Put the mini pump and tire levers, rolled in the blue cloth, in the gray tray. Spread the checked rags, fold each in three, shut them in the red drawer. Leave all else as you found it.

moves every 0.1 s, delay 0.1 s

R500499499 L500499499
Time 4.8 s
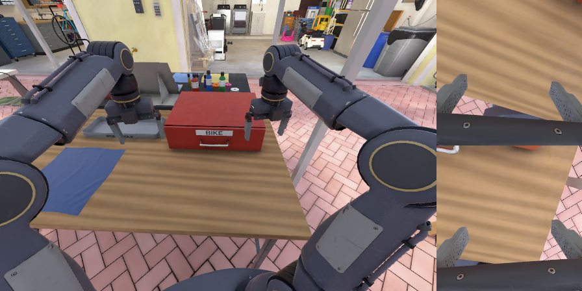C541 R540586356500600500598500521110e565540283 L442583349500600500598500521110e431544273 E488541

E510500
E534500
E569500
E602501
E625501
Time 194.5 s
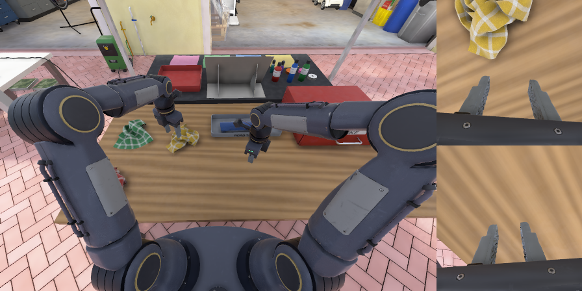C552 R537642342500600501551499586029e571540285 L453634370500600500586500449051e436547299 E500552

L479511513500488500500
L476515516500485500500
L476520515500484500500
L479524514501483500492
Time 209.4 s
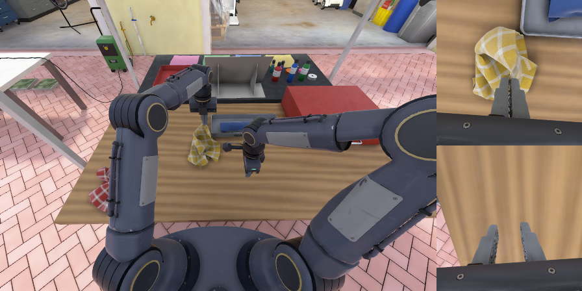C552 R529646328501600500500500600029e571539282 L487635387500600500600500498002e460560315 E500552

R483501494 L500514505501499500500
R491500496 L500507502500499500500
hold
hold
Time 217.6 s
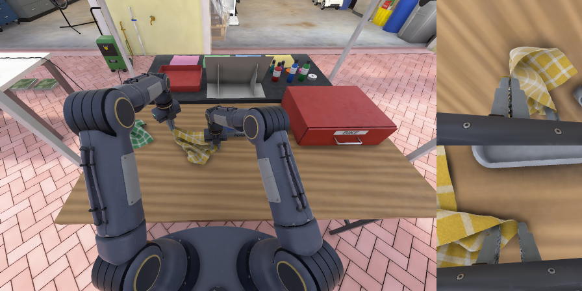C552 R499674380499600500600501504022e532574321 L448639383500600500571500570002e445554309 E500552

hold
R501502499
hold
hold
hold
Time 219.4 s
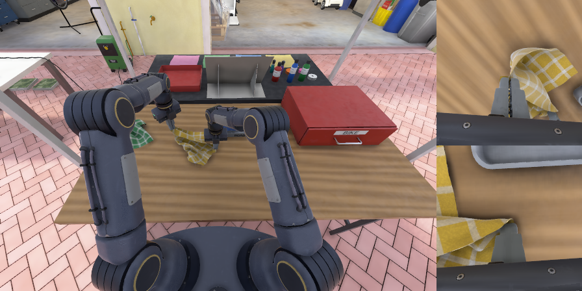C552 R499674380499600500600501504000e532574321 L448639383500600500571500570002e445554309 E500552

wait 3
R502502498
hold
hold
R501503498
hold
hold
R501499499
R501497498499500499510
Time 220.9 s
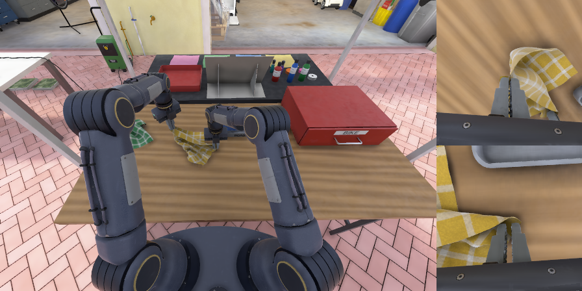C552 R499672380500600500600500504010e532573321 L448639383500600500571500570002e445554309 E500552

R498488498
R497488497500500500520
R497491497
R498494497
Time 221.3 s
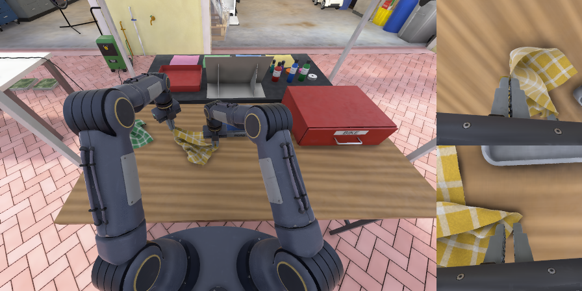C552 R498667379500600500600500505011e532570319 L448639383500600500571500570002e445554309 E500552

hold
hold
hold
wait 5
R499501501
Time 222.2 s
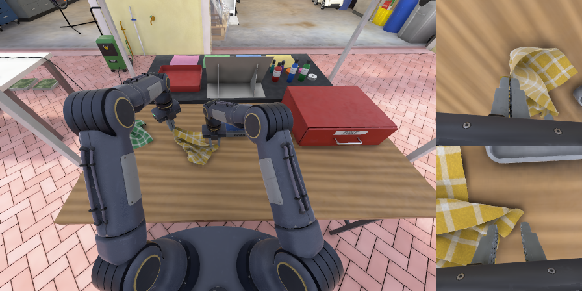C552 R498665378501600500600499505030e532570319 L448639383500600500571500570002e445554309 E500552

R497504502
R496508502
R496511501
R498511501501500501500
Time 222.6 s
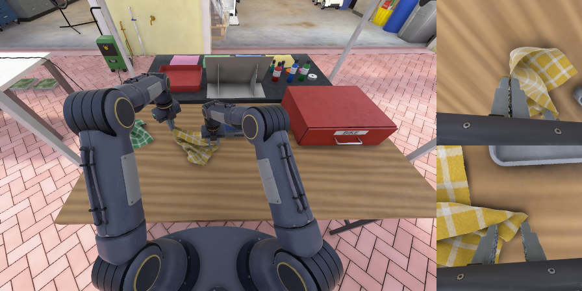C552 R496668379501600499600499505030e531571319 L448639383500600500571500570002e445554309 E500552

R499512500
R501510499
R501507499
R501503499
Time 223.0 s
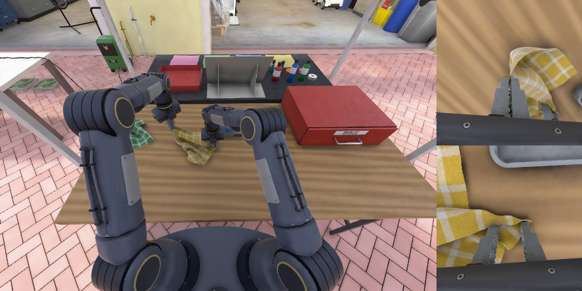C552 R496673380500600500600500505030e530574321 L448639383500600500571500570002e445554309 E500552

hold
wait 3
R501501499
hold
R500502499
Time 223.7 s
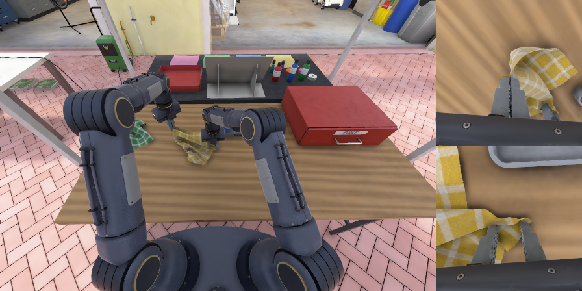C552 R496673380500600500600500505030e530574321 L448639383500600500571500570002e445554309 E500552

hold
hold
R501502499500500500493
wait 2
R501503499
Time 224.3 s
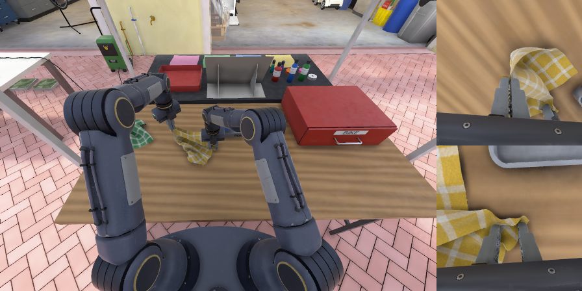C552 R496673380499600501600501505023e530575321 L448639383500600500571500570002e445554309 E500552

R501503499499500499496
R501502499
R502502498500500499493
hold
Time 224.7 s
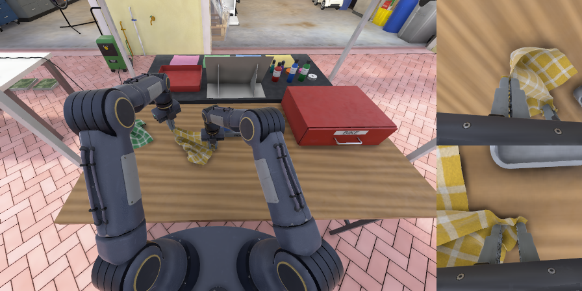C552 R495673380500600500600500505013e530575321 L448639383500600500571500570002e445554309 E500552

R502503498500500500497
hold
R502502499499500499496
hold
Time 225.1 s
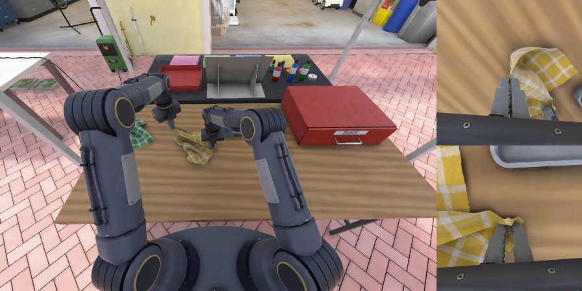C552 R495673380499600501600501505004e530575321 L448639383500600500571500570002e445554309 E500552

R502503499500500499495
hold
hold
hold
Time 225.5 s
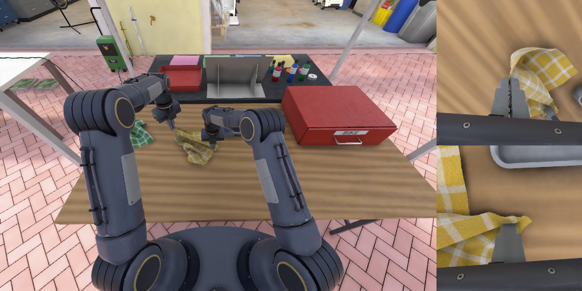C552 R495673380500600501600500505000e530575321 L448639383500600500571500570002e445554309 E500552

hold
hold
R502502498
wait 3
R502495499500500500510
R503490498499500500508
R502486498499498500500
R502484499500496500505
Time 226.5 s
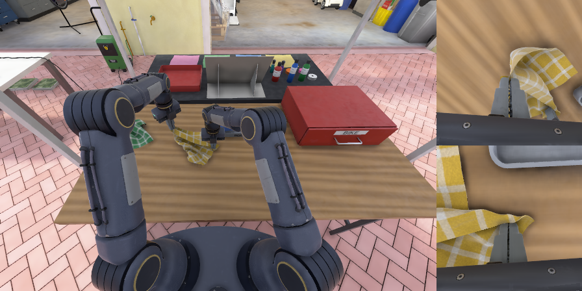C552 R496672380500600500600500505007e530574321 L447639383500600500571500570002e445554309 E500552

R502486500500491500500
R503489499500486500508
R503491500500483500500
R504492500500483500506
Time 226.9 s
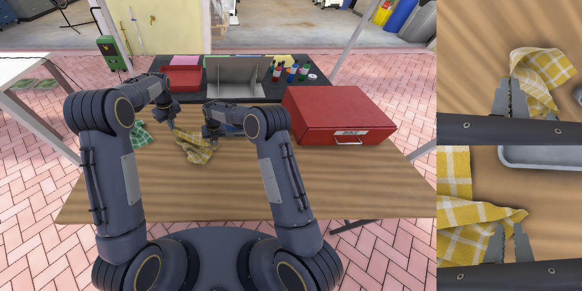C552 R497667380500600500599500517018e532571320 L448639383500600500571500570002e445554309 E500552

R504493500500483500500
R503494500500484500506
R503495500500484500500
R503495500500484500506
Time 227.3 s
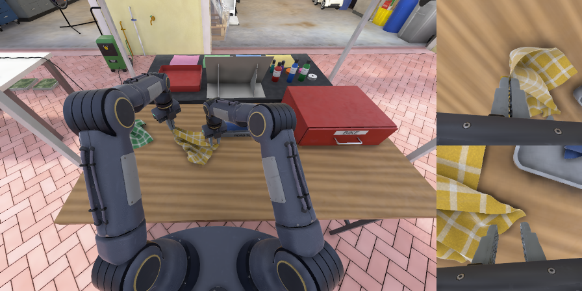C552 R498664380500600500592500540030e535570320 L448639383500600500571500570002e445554309 E500552

R503496500500483500500
R502497501500483500505
R501498501500484500500
R501499500500484500500
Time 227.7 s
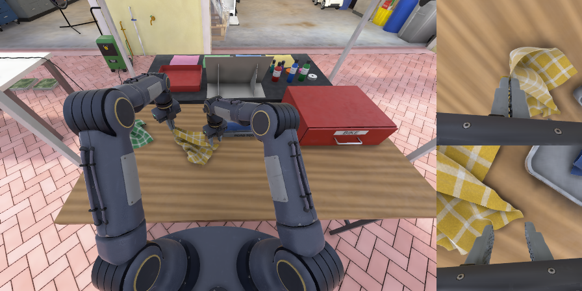C552 R499662381500600499579500561041e537571320 L448639383500600500571500570002e445554309 E500552

R501499500500484500500
R501499500500483500500
R501499500500483500500
R500499500501484500504
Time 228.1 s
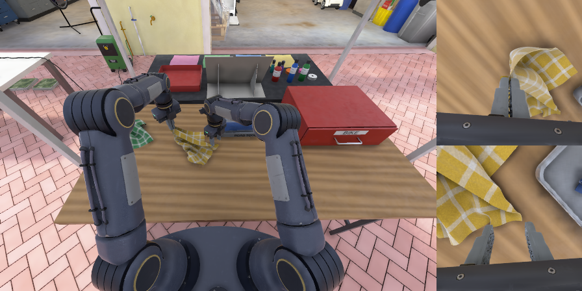C552 R499662381500600499563500578041e538571321 L448639383500600500571500570002e445554309 E500552

R500500500501484500500
R500500500500484500506
R501500500500484500500
R501500500500483500500
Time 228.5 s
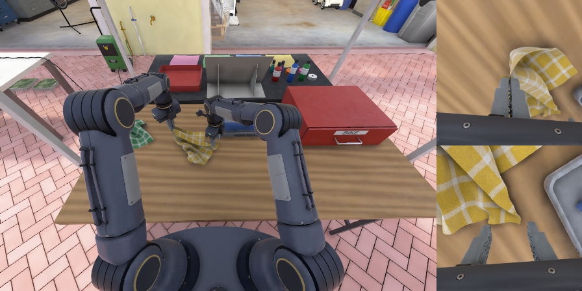C552 R499662382501600500543500590047e539572322 L448639383500600500571500570002e445554309 E500552

R501500500500483500500
R500501500500484500500
R500501500500484500500
R500501500500484500503
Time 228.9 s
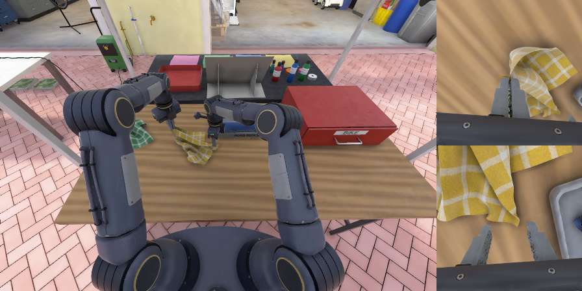C552 R499663382501600500520500598047e540573323 L448639383500600500571500570002e445554309 E500552

R500501500500487500500
R501501500500491500500
hold
hold
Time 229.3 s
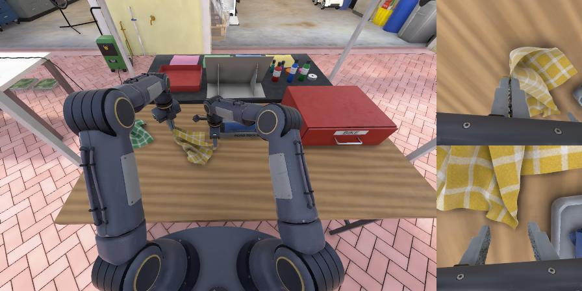C552 R499663382501600500503500600050e541575323 L448639383500600500571500570002e445554309 E500552

hold
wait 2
R499503500500500501496
R498507501500500501487
R497511501
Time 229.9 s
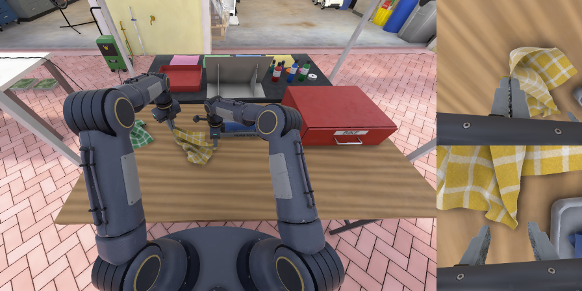C552 R499665383500600500501500600050e541575324 L448639383500600500571500570002e445554309 E500552

R497513501501499500486
R498515500
R500514500
R501511500500500501500
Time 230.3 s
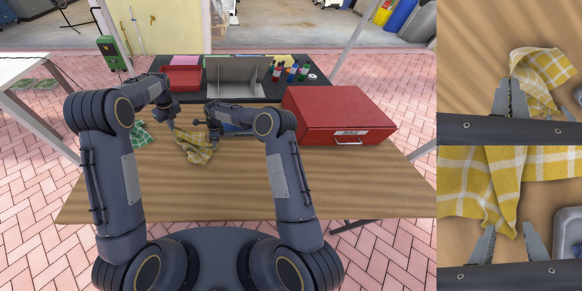C552 R498670383500600500500500600036e540578325 L448639383500600500571500570002e445554309 E500552

R501508499
R501504499
R500501499
hold
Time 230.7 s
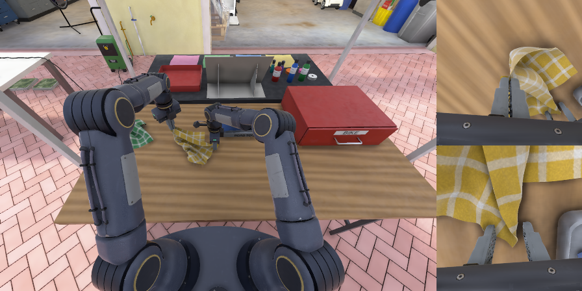C552 R498673383499600500500500600036e540580326 L448639383500600500571500570002e445554309 E500552

hold
hold
R501499499500500500494
hold
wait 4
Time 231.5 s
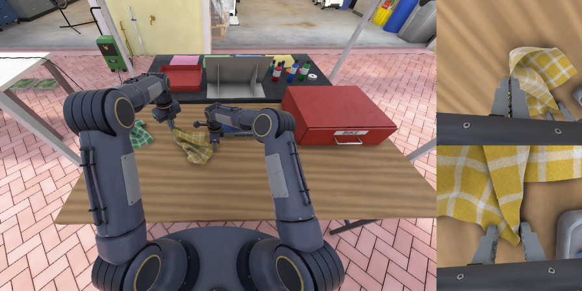C552 R498673383499600500500500600030e540580326 L448639383500600500571500570002e445554309 E500552

R500499500500500500494
hold
hold
hold
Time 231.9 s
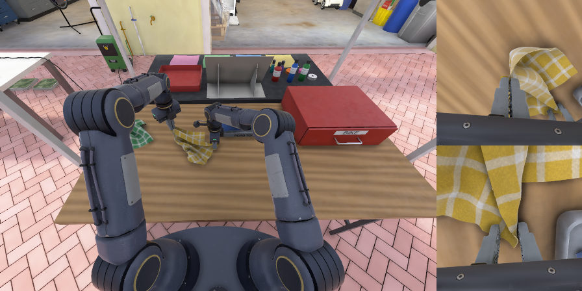C552 R498673384499600500500500600024e540580326 L448639383500600500571500570002e445554309 E500552

R501500499500500500492
hold
hold
R500499499
R500499499501500500495
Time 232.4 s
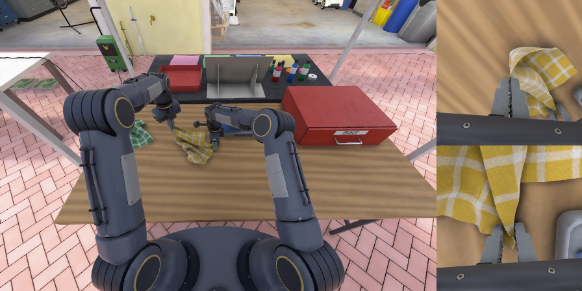C552 R498673384499600500500500600016e540581326 L448639383500600500571500570002e445554309 E500552

hold
hold
R500499500
R500499500500500500496
